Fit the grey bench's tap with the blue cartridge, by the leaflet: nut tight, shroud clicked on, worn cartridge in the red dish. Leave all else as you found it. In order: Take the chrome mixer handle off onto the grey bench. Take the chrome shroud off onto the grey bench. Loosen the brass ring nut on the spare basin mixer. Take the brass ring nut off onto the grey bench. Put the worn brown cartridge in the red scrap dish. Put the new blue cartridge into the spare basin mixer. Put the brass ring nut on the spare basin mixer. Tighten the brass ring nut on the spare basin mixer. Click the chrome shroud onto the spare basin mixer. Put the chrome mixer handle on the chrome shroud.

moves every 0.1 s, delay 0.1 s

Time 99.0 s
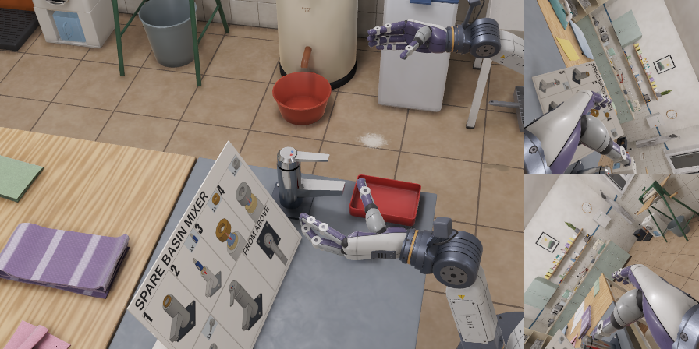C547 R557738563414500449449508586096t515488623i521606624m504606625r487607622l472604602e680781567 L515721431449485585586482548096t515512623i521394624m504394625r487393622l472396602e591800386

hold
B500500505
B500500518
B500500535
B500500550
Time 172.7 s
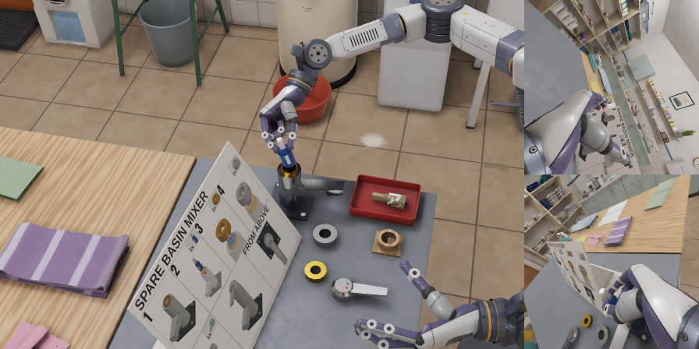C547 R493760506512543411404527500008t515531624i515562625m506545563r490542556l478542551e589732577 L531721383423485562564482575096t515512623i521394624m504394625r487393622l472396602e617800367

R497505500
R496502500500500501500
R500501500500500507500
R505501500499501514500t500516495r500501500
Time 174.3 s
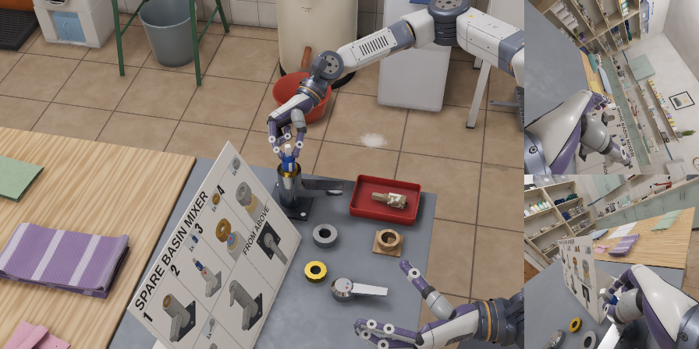C547 R496765506505551414400500495008t515531624i515562625m506545563r490543556l478542551e594735579 L531721383423485562564482575096t515512623i521394624m504394625r487393622l472396602e618800367

R498499498516489503500
R499499498516489503500
R499499498516489504500
R499499498516489505500
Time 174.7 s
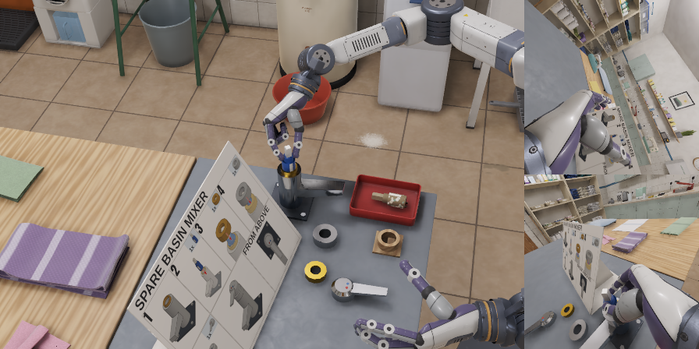C547 R496765506514568428402500480008t515531624i515562625m506545563r490543556l478542551e588733577 L531721383423485562564482575096t515512623i521394624m504394625r487393622l472396602e618800367

R499500498516488505500e487489491
R500500498516488506500
R500500497515489507500
R500501498515489507500
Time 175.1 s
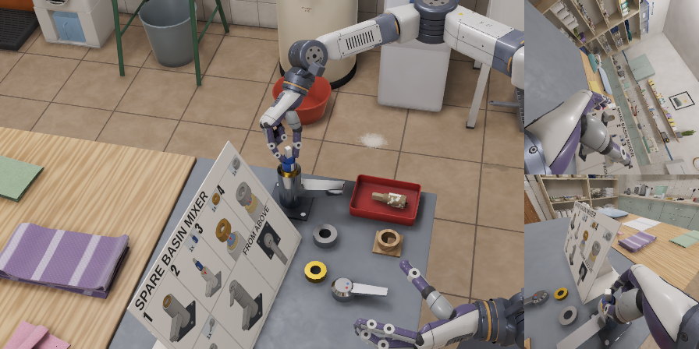C547 R496765506520583447406500465008t515531624i515562625m506545563r490543556l478542551e583729573 L531721383423485562564482575096t515512623i521394624m504394625r487393622l472396602e618800367

R500501497515489508500
R501502498514489508500
R501501497514489509500
R502501497514489509500
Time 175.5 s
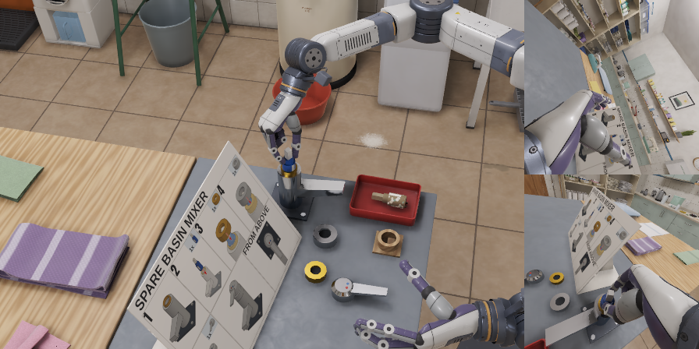C547 R496766506518593468413500451008t515531624i515562625m506545563r490543556l478542551e580726571 L531721383423485562564482575096t515512623i521394624m504394625r487393622l472396602e618800367

R502501498513489510500
R502502498512489510500
R502503498512489510500
R502502498510491508500
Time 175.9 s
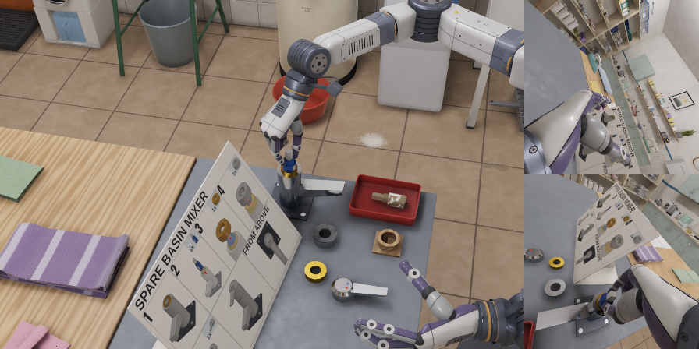C547 R496767505509599488421500439008t515531624i515562625m506545563r490543556l478542551e579725570 L531721383423485562564482575096t515512623i521394624m504394625r487393622l472396602e618800367

R501502499508493507500
R501501500504496504500
hold
R500500501
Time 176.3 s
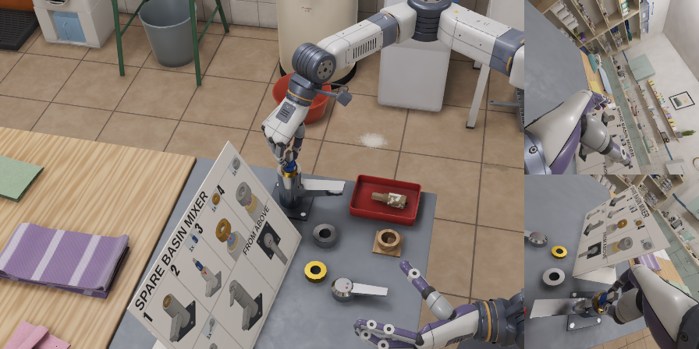C547 R496768505500600500428500431008t515531624i515562625m506545563r490543556l478542551e579724570 L531721383423485562564482575096t515512623i521394624m504394625r487393622l472396602e618800367

hold
hold
R500500500500482500500
R500500500500465500500e488505488
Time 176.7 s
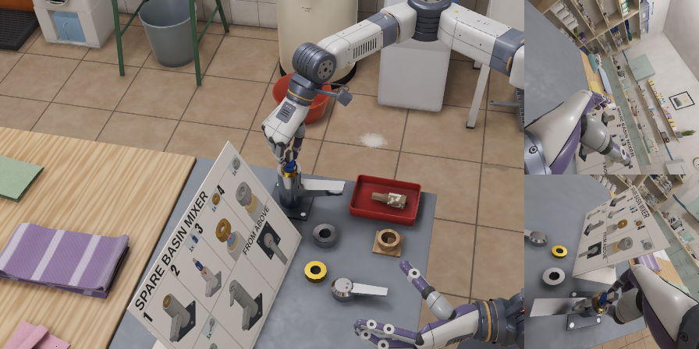C547 R496768505500600500428500431008t515531624i515562625m506545563r490543556l478542551e579724570 L531721383423485562564482575096t515512623i521394624m504394625r487393622l472396602e618800367

R500503500500468500500
R500505501
R500506501
R500506501
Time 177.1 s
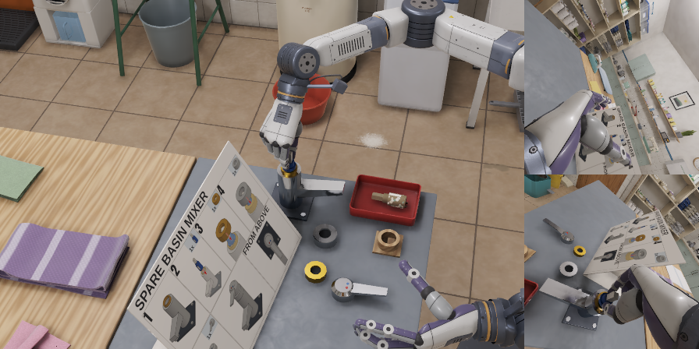C547 R496769505501600500456500410008t515531624i515562625m506545563r490543556l478542551e575726566 L531721383423485562564482575096t515512623i521394624m504394625r487393622l472396602e618800367

R500505500
hold
hold
Rt502514496i502486496
Rt501506499i501494499
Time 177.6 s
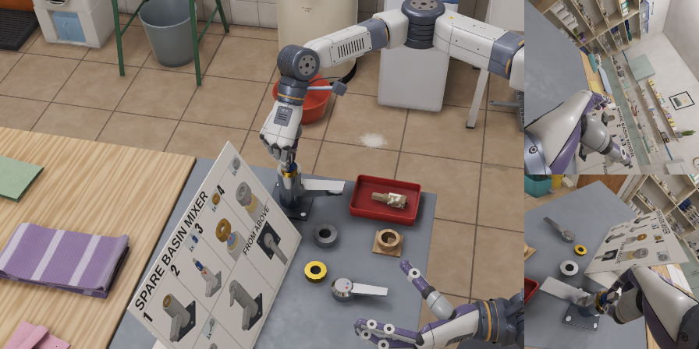C547 R496770505500600500456500410008t514531624i515562625m506545563r490543556l478542551e575727566 L531721383423485562564482575096t515512623i521394624m504394625r487393622l472396602e618800367

Rt500499500i500501500
R500500500t500497500i500503500
R500495500t500495500i500504500
R500488500t500490500i500510500m500499504r500498503l500499503
